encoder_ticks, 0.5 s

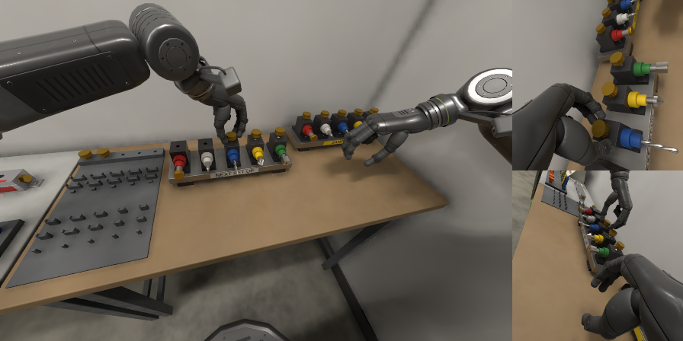R joints 94 84 -58 95 134 -81 -46, 457 -366 96, 0 28 -96, 44 86 25, 40, tips 15 19 125, 23 74 125, 6 75 125, -10 40 66, -21 39 60. L joints 123 16 -87 82 93 -65 19, 579 -68 107, 0 0 -100, -63 77 0, 29, tips 15 -25 125, 24 -69 125, 6 -68 125, -10 -40 60, -22 -40 54. Torso joints 118. Base. Head -15 31. Camera 219 -25 360, 66 -22 -72, -24 -97 7
3115,3005,1390,3130,3569,1130,1523,40,15,19,125,23,74,125,6,75,125,-10,40,66,-21,39,60,3443,2227,1062,2984,3109,1313,2268,29,15,-25,125,24,-69,125,6,-68,125,-10,-40,60,-22,-40,54,118,0,0,2048,1881,2400

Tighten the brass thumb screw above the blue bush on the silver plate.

3114,3005,1389,3130,3569,1131,1523,40,15,19,125,24,74,125,6,75,125,-9,40,66,-21,39,59,3561,2087,935,2971,2970,1085,3013,22,15,-30,125,24,-65,125,6,-65,125,-9,-41,65,-21,-39,60,118,0,0,2048,1881,2400
